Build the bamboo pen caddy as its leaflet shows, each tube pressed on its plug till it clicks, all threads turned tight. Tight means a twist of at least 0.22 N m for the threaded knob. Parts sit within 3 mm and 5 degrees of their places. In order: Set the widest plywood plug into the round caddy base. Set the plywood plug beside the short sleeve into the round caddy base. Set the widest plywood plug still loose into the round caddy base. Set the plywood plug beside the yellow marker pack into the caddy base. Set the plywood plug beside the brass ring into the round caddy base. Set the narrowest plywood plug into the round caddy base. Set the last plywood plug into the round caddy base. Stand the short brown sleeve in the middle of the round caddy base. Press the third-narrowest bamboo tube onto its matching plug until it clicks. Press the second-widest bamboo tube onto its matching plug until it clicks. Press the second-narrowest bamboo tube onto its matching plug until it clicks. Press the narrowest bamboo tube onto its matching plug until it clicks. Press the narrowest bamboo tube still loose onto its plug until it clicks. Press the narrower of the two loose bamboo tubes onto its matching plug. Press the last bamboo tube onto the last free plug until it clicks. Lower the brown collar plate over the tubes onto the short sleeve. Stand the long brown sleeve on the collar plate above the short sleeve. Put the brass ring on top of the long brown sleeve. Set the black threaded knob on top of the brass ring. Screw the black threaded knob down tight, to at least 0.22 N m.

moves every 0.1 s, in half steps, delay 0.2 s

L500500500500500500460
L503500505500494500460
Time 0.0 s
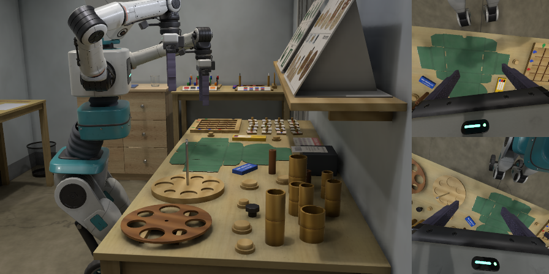C513 R471543611500600500488500599128e419493559 L496568690500600500488500599128e464512757

L504498514500484497460
L506496524501474496500
L510494529500468494460
L512494536500460494470
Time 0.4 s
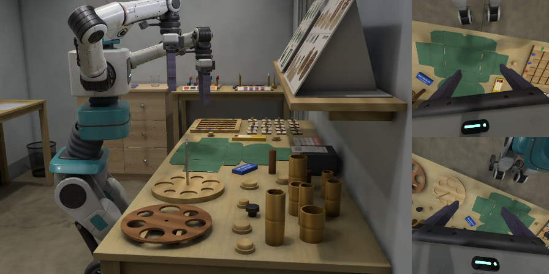C513 R471543611500600500488500599128e419493559 L497568692501600500480500598105e464512758

L512494542498454493500
L511494546496448492500
L510494550496442492500
L509492555496438492500
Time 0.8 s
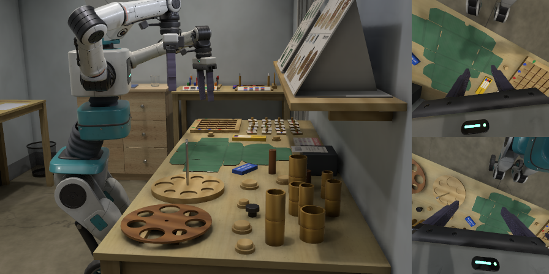C513 R471543611500600500488500599128e419493559 L499567700506600500450503586064e462510765

L506492558495436490500
L503492558492432491500
L502494559489430491500e467490551
L501494561489428491500
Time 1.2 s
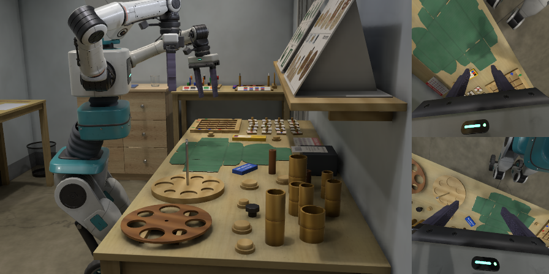C513 R471543611500600500488500599128e419493559 L501565712513599501416511553064e457509776

L497494560488426493500
L494496557486426491500
L492498556485426490500
L489500553484428491500
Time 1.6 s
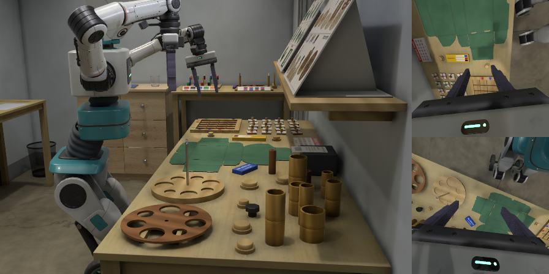C513 R471543611500600500488500599128e419493559 L500564726519598501402519499064e449507787

L486500551482428493500
L484500547481430495500e456502539
L482500543480434493500
L482502537480438493500
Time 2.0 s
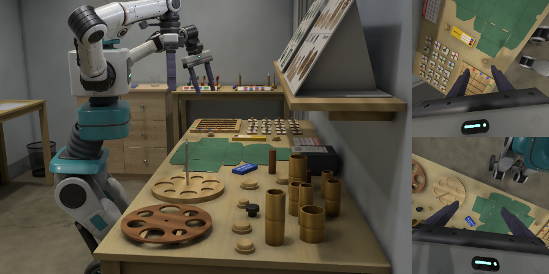C513 R471543611500600500488500599128e419493559 L497564737526597501419522445064e440509798

L482504534481442495500
L483504530483446496500
L484504526483450496500
L485504521484456497500
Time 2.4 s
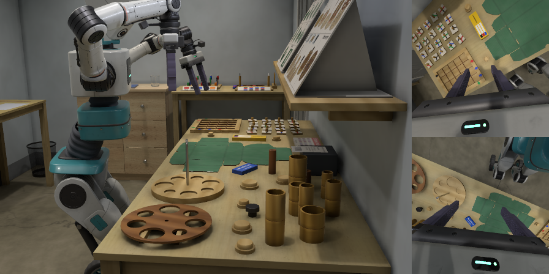C513 R471543611500600500488500599128e419493559 L493564746530595499454514412064e431511806

L485502518486462498500
L488502514488470498500
L491502511491476498500e481500510
L494502508493484499500
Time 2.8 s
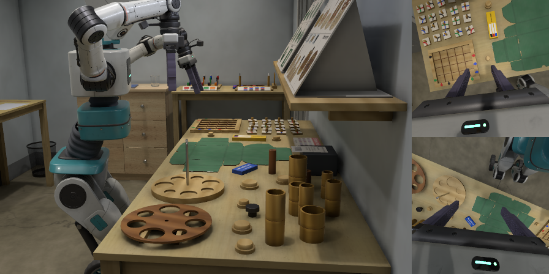C513 R471543611500600500488500599128e419493559 L490565750533594498485503401064e424514810

hold
hold
hold
hold
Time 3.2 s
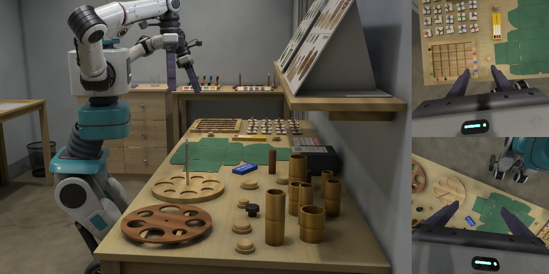C513 R471543611500600500488500599128e419493559 L489565751534594498495499400064e421514812

hold
R500500497501504498500
R501500496501508498500
R501500493503512500500
R502502491504516498500e487508494
R502502488507520498500e481510492
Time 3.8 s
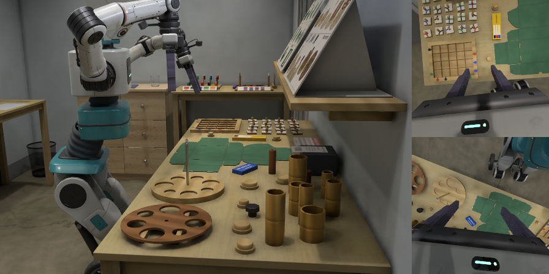C513 R471543610501600501491499600128e419493558 L489565751534594498494500400064e421514812

R503502487507524498500e482512490
R504504485508526496500e482516487
R504504485510530498500e480520486
R503506487511532499500e480522486
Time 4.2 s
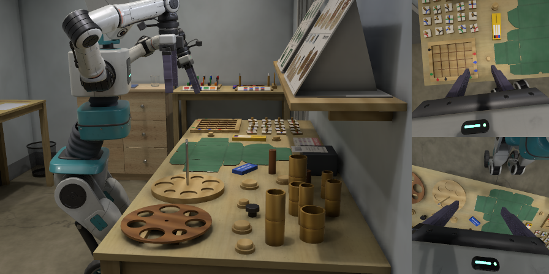C513 R471544608503600505506495600128e415496556 L489565751534594498494500400064e421514812

R504508485511534499500e480526486
R506508487514536499500e480528486
R506510490516538500500e482532485
R506512492517540501500e484536484
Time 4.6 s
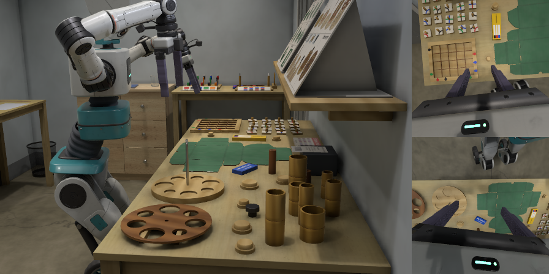C513 R472545605506599513530486594128e411501553 L489565751534594498494500400064e421514812

R508514494519540503500e488538487
R510514498519540505500e493540486
R512516505520540507500e498542487
R514516509522540508500e502544488
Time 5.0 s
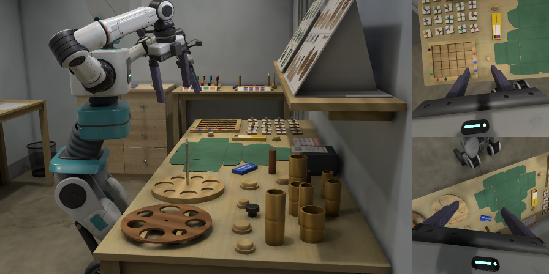C513 R474548603511597524557474578128e407509550 L489565751534594498494499400064e421514812

R515516513521538510500e506544490
R517516520522538511500e512544492
R518516525522536514500e516544493
R518514531521534515500e525542495
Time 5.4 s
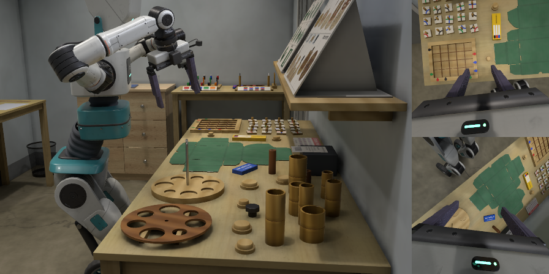C513 R477551605514592536579468552128e408519547 L489565751534594498494500400064e421514812

R520512535520532517500e531536497
R520510541517532517500e534528500
R519508545516530519500e537524503
R520506548514528520500e540522505
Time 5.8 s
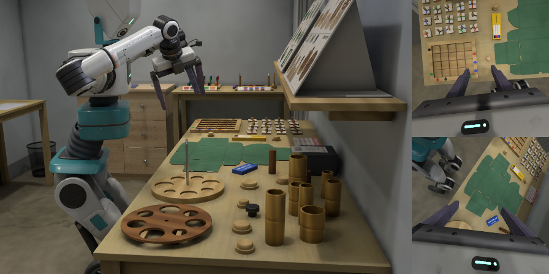C513 R481554612514587547593472524128e413528546 L489565751534594498494500400064e421514812

R518504550512528520500e542512506 Le498498499
R517504551509526521500e542504509 Le498498499
R516500550506526518500e542498512 L500502500
R514500548503526518500e542490515
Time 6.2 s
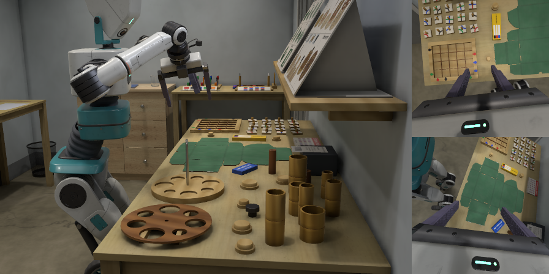C513 R485556622512584553599486500128e422533547 L489565751534594498494500400064e421514812

R511502546500526518500e539482512 Le500498500
R511500540499528517500e537478515
R512498536497528516500e535474517
R511500530496528515500e528464516
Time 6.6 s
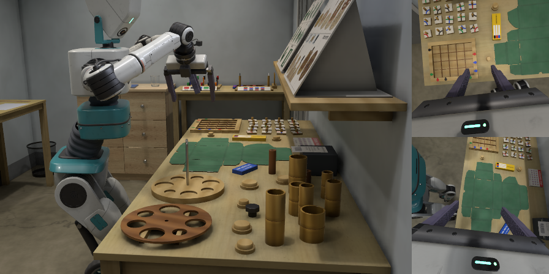C513 R488556633511584553598500480128e432530550 L489565751534594498494500400064e421514812

R511500525493528512500e523456517
R510500519491530511500e520458517
R511500512489532509500e516458516
R512500507491532508500e510454516
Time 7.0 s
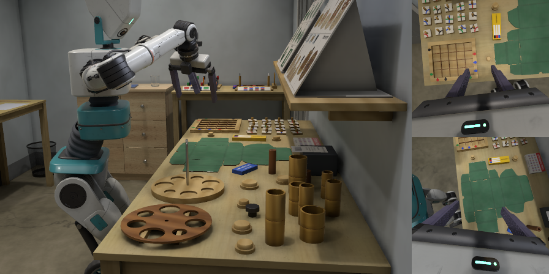C513 R491556640512588547591510459128e438523554 L489566751534594498494500400064e421514812

R513498500490532505500e504456514
R512498495490532502500e500456516
R513498490490532502500e496456515
R513496488492530501500e494460513
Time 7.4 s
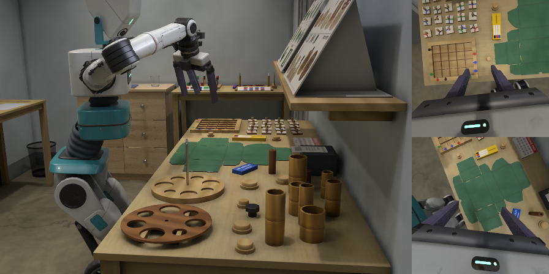C513 R493556641516592536577511437128e441513557 L489565751534594498494500400064e421514812

R514494483493530499500e490462512
R514494480493530499500e488462511
R513492482494528498500e488466511
R513492482494524498500e487470510
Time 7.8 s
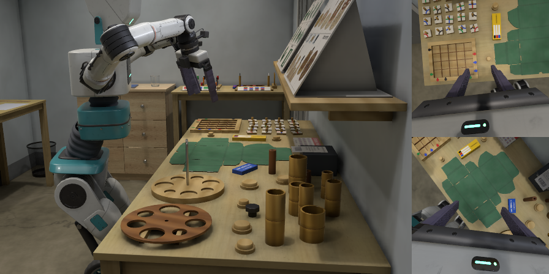C513 R496555639523594525560507420128e439504560 L489566751534594498494500400064e421514812

R510492479497522497500e485474508
R508492481497522497500e486476507
R507492482497518497500e488478508
R507494485497514497500e489484507
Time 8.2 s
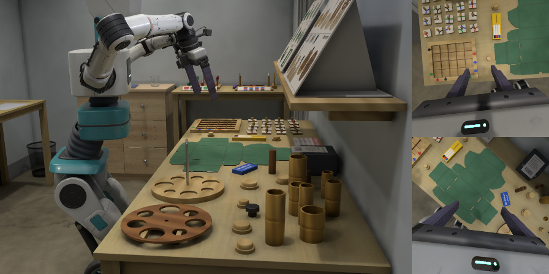C513 R499553634529594517543503410128e436497562 L489566751534594498494500400064e421514812

R507494488497512497500e492488504
R505496491498510499500e495490503
R502498494e496494502
R500500497500502500500
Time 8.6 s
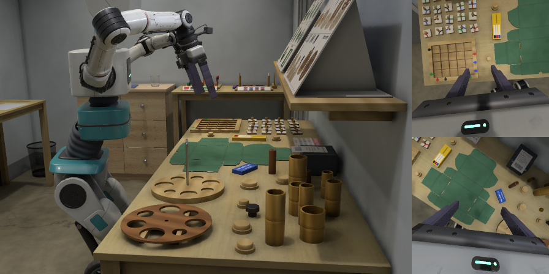C513 R501552631532594511532500405128e434493564 L489566751534594498494500400064e421514812

hold
R500500500
hold
hold
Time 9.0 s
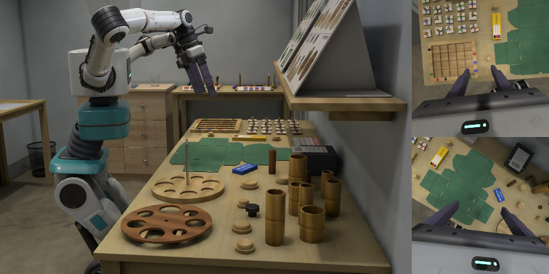C513 R501552630532594510529500404128e434493564 L489566751534594498494500400064e421514812

B499500502
B496500507
B491500514
B487500521
R499498502 B483500528
L499500502 B479499535
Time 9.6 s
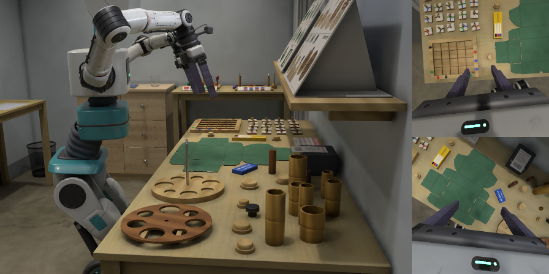C513 R500552633532594511531500405128e434493565 L486566753534594498496500400064e416514812

B475499542
B472499548
R499500502 B468498553
L499500502 B465498558
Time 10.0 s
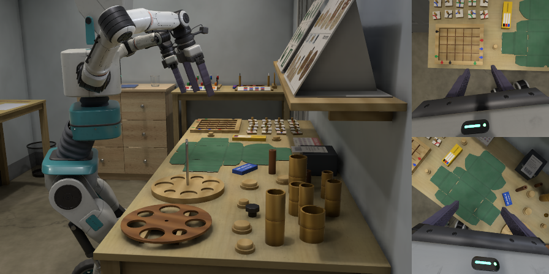C513 R496552643531594514541500409128e438492569 L469566762534594502507500400064e393514813

B463498563
B460498567
B457497571
R500498500 L498498499 B455497575
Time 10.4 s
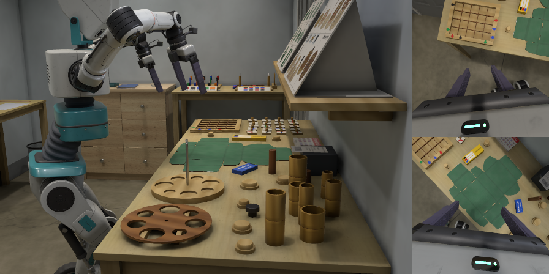C513 R486552661528594519556500417128e442492577 L438566772533594508524500403064e355514809

B454496577
B453496579
L500500500502498501500 B452496581
R498500499501498498500 B451496582
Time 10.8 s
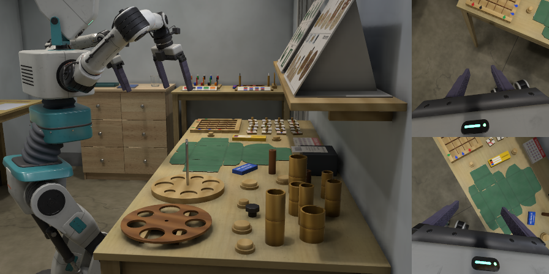C513 R469552680523594525574500432128e445492588 L397565777531594515546499411064e307514794

L500500500500500500500 B451496583
B451497582
L501500498 B452497581
B453496580
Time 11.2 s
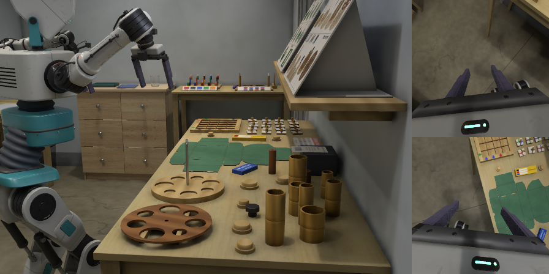C513 R446552695516594530589500454128e446492600 L351566771525594523567500426064e260514765

B454496578
B455497575
B457497572
B460498568
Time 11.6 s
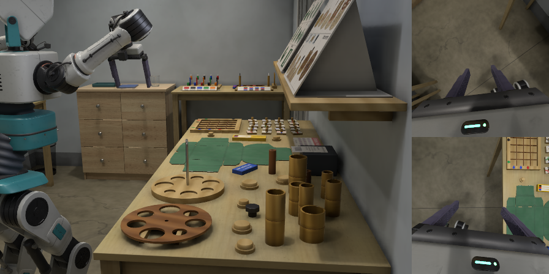C513 R420552704508594533597500477128e443492613 L310566755519594528583500445064e223514727

B463498563
B465498559
R503500500 B468498554
B471499548
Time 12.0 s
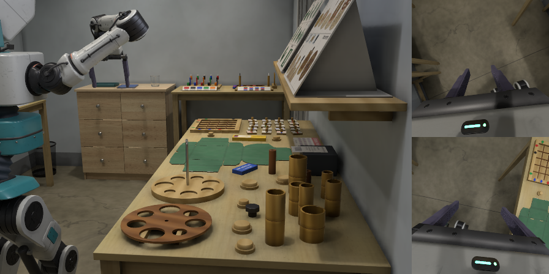C513 R396552707501594534600500498128e439492622 L278565733513594532593500464064e199514687

L502500501 B475499542
B479499536
L502500501 B483500529
R502502501500502500500 B487500522
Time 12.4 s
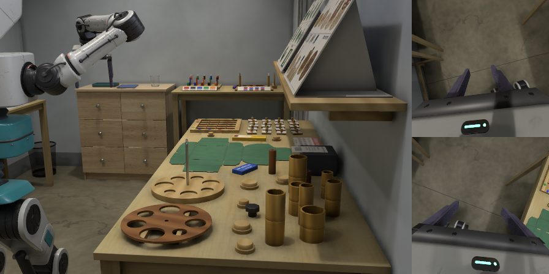C513 R380552705496594534599500513128e435493628 L259565713508594534598500478064e188514656

B491500515
R503500500 L503500503 B495500508
hold
B500500496
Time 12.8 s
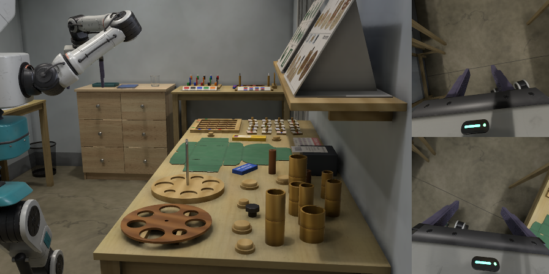C513 R372552704494594534598500520128e432492631 L251565703505594534599500486064e184514641

B500500490
B500500484
B500500479
B500500474
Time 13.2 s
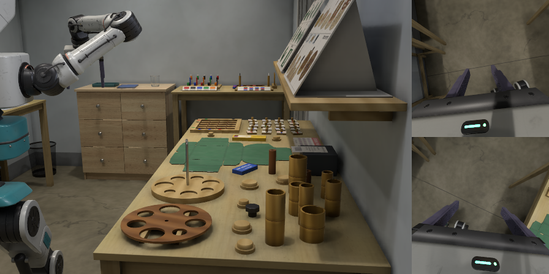C513 R374552703494594534598500519128e433493629 L252565704506594534599500485064e185514642

B500500469
R501500498 B500500464
B499500460
L502500501500502500500 B499500455
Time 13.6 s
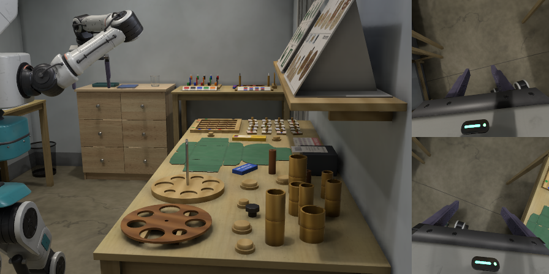C513 R382552698497594534599500511128e435493619 L261565708508594533597500477064e189514652

B500500450
B501500446
B500500442
L501500498 B500500438
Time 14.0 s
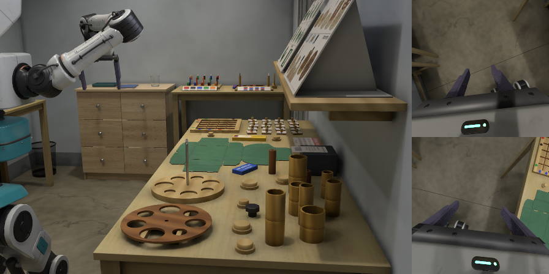C513 R396552686501594534600500497128e438493602 L277565714513594532593500463064e198514668

B500500435
B500500431
B500500428
R501500498 B500500426
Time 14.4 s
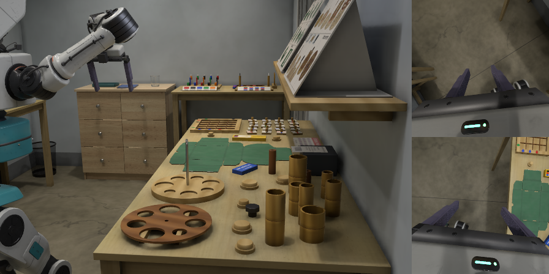C513 R412552669508594534598500478128e437493578 L301565718519594528584500446064e215514688

B500500424
B500500421
B500500419
B500500418
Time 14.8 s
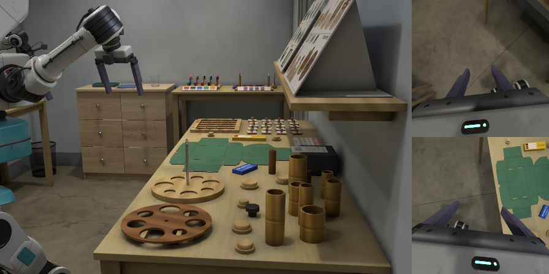C513 R426552644515594531590500457128e430493549 L329565717524594523570500428064e239514708

R498500499 B500500417
B500500416
B500500416
B500500416
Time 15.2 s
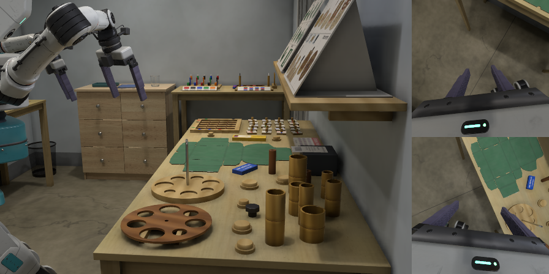C513 R435552613522594526576500435128e415493521 L359565708530594517549500413064e270514722

B500500416
B500500417
B500500418
L500500500 B500500419
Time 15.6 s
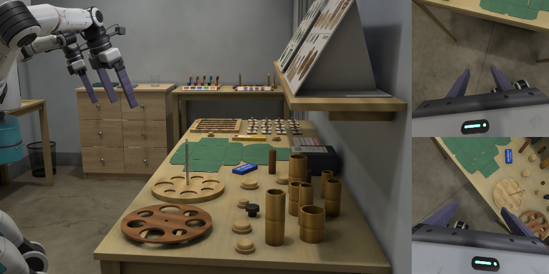C513 R436552580528594520557500418128e392493496 L387565692533594508525500403064e304514729

B500500421
B500500423
B500500425
B500500428
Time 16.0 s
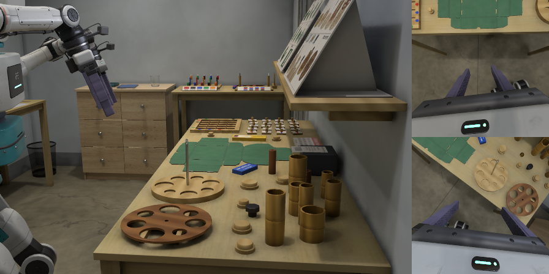C513 R428552549532594512535500406128e365493479 L409565669534594500500500400064e338514726

B500500431
B500500434
B500500438
B500500442
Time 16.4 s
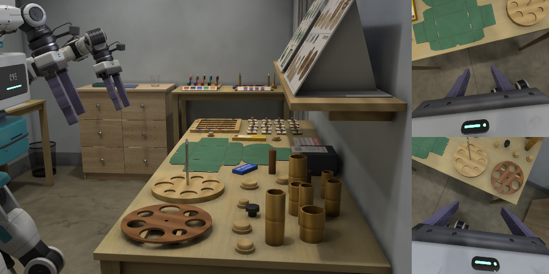C513 R415552524534594504513500401128e338493470 L424565645533594492478500403064e367514716

R502500501 B500500445
B500500449
B500500454
B500500459
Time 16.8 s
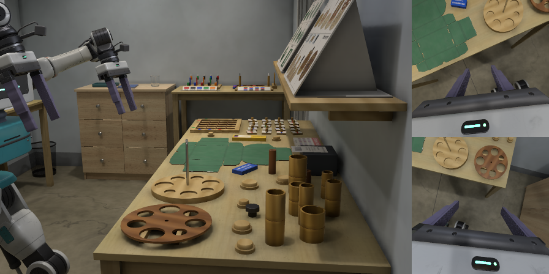C513 R401552506534594498494500400128e315493467 L431565624531594486460500408064e388514704

L500500503 B500500464
B500500469
B500500473
B500500478
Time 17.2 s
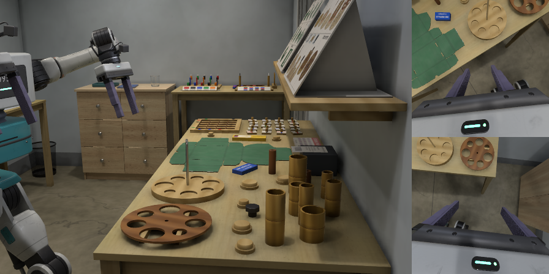C513 R389552495534594493481500402128e298493467 L434565608529594482449500414064e402514693

R502500501 B500500484
B500500490
R502500501 B500500495
B503500501
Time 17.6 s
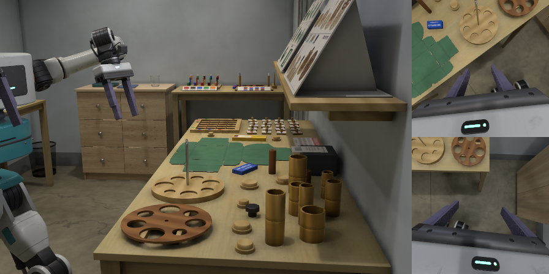C513 R382552490533594491475500403128e290493469 L435565600528594480443500418064e409514687

B511500507
L502502501 B523500514
B534501521
L503502500500498500500 B544501527
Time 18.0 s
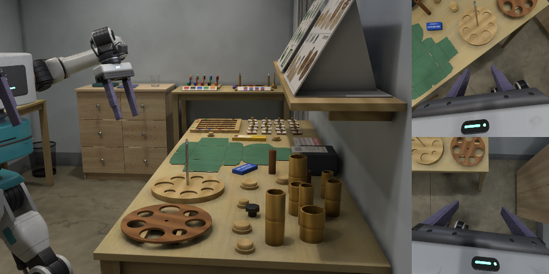C513 R383551490533594491475500403128e292493468 L436565599528594480443500418064e410514686

B551501532
R503502500 B557502535
B562502538
B564502540
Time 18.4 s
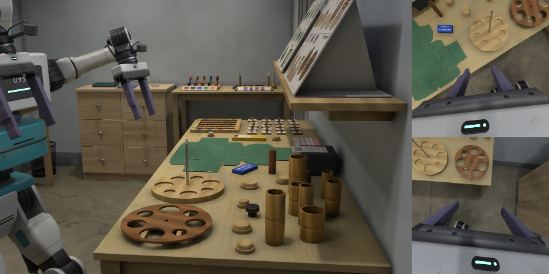C513 R408552489534594494482500402128e319493460 L452565602530594483450500413064e419514687

R502500501 B564503540
L499500502 B562503539
B559502537
B553501533
